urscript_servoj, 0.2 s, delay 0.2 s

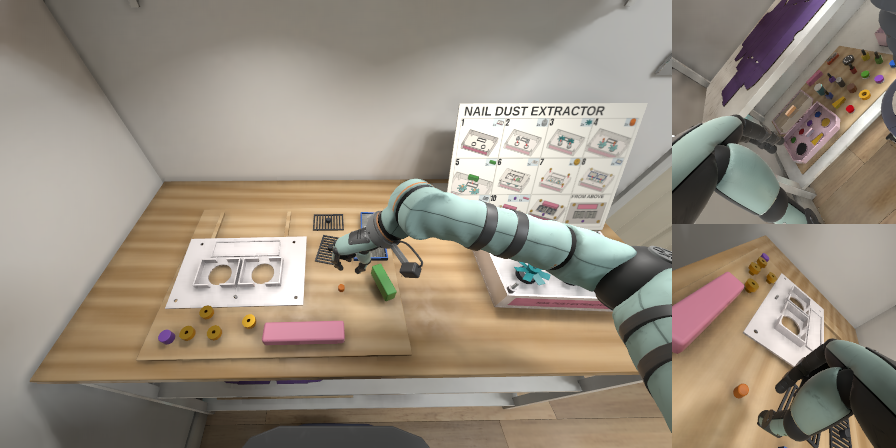R joints 68 48 -57 112 97 -70 13, 446 -26 865, -1 0 -100, 20 98 0, 12, tips 13 22 105, 12 57 106, 5 36 62. L joints -37 25 -17 82 39 9 -22, 70 332 469, 0 0 -100, -100 0 0, 81, tips 13 10 103, 18 -89 104, 3 -89 105. Torso joints 193. Base. Head 0 38. Camera 175 1 1309, 66 0 -75, 0 -100 0
servoj([1.1860, 0.8355, -1.0009, 1.9552, 1.6881, -1.2241, 0.2315]) # right
rq_move(216) # right
set_thumb([0.013, 0.022, 0.105]) # right
set_index([0.012, 0.057, 0.106]) # right
set_middle([0.005, 0.036, 0.062]) # right
servoj([-0.6494, 0.4351, -0.2952, 1.4309, 0.6844, 0.1557, -0.3857]) # left
rq_move(0) # left
set_thumb([0.013, 0.010, 0.103]) # left
set_index([0.018, -0.089, 0.104]) # left
set_middle([0.003, -0.089, 0.105]) # left
set_torso([0.193])
set_base([0.000, 0.000, 0.0000])
set_head([0.0002, 0.6621])

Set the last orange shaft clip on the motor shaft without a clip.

servoj([1.1802, 0.7913, -1.0276, 1.9794, 1.6560, -1.2212, 0.2282]) # right
set_index([0.013, 0.058, 0.106]) # right
set_middle([0.005, 0.036, 0.063]) # right
set_base([0.000, 0.000, -0.0001])
